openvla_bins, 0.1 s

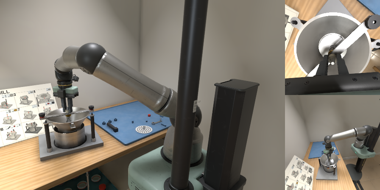R -379 75 977, -2 96 30, 98 8 -20, 21. Base. Camera 567, 2 -96 -29

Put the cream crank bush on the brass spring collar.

128 129 128 128 128 128 0 128 128 128
